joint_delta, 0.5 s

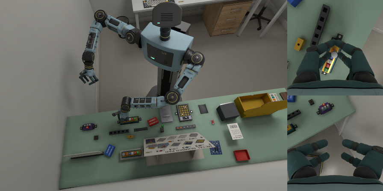R joints 26 103 -40 117 84 -39 106, 483 -421 1040, 57 9 -82, 16 -99 1, 28, tips 19 -22 109, 19 22 109, -19 22 109, -19 -22 109. L joints 67 0 -85 63 -125 66 -54, 556 -84 905, 31 -17 -94, -50 -87 -1, 0, tips 19 6 130, 19 -7 130, -19 -17 131, -19 14 131. Torso joints 776. Base. Camera 761 325 2055, -36 -28 -89, -52 85 -6

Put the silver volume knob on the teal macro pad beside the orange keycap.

R500500500500501500499501t500500500i500501500m500500500r500500500 L489443498391515454440500t500498499i500503498m500505498r500495498 B500500500
